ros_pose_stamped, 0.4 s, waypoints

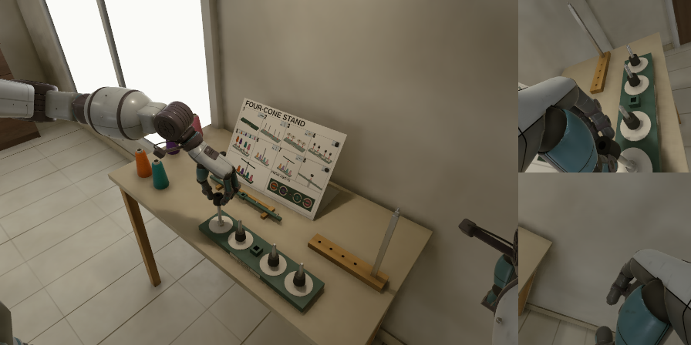R 776 -497 242, -1 -1 -100, 100 0 -1, 20, tips 24 30 133, 25 87 135, 9 54 93. L 549 143 146, 0 -1 -100, -62 78 0, 21, tips 21 -35 153, 33 -78 155, 9 -76 154. Base. Camera 204 -492 789, 49 62 -61, 79 -61 1
right_pose: {position: {x: 0.7763, y: -0.4970, z: 0.2424}, orientation: {x: -0.706, y: -0.708, z: 0.005, w: 0.000}}
right_gripper: {position: 0.0204}
right_thumb: {thumb_x: 0.0238, thumb_y: 0.0299, thumb_z: 0.1330}
right_index: {index_x: 0.0251, index_y: 0.0871, index_z: 0.1349}
right_middle: {middle_x: 0.0085, middle_y: 0.0543, middle_z: 0.0928}
left_pose: {position: {x: 0.5487, y: 0.1427, z: 0.1463}, orientation: {x: 0.331, y: -0.944, z: 0.002, w: 0.002}}
left_gripper: {position: 0.0212}
left_thumb: {thumb_x: 0.0210, thumb_y: -0.0354, thumb_z: 0.1532}
left_index: {index_x: 0.0335, index_y: -0.0775, index_z: 0.1545}
left_middle: {middle_x: 0.0087, middle_y: -0.0763, middle_z: 0.1542}
base: {forward: 0.0000, left: 0.0000, turn_left: 0.000}

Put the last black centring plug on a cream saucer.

right_pose: {position: {x: 0.7763, y: -0.4969, z: 0.2424}, orientation: {x: -0.706, y: -0.708, z: 0.005, w: 0.000}}
right_gripper: {position: 0.0207}
right_thumb: {thumb_x: 0.0239, thumb_y: 0.0293, thumb_z: 0.1328}
right_index: {index_x: 0.0247, index_y: 0.0871, index_z: 0.1347}
right_middle: {middle_x: 0.0085, middle_y: 0.0542, middle_z: 0.0921}
left_pose: {position: {x: 0.5490, y: 0.1437, z: 0.1156}, orientation: {x: 0.331, y: -0.944, z: 0.004, w: 0.005}}
left_gripper: {position: 0.0057}
left_thumb: {thumb_x: 0.0216, thumb_y: -0.0448, thumb_z: 0.1511}
left_index: {index_x: 0.0326, index_y: -0.0727, index_z: 0.1536}
left_middle: {middle_x: 0.0085, middle_y: -0.0730, middle_z: 0.1531}
base: {forward: 0.0002, left: -0.0002, turn_left: 0.000}
